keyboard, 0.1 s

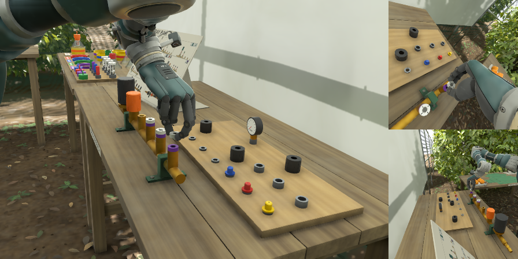R -28 242 651, 1 100 -1, 76 -1 -65, 15, tips 15 30 124, 24 59 126, 6 62 125, -10 42 56, -22 42 51. Base. Camera 369, 1 34 94, 100 -4 0

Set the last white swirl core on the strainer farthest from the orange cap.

> f4 x15
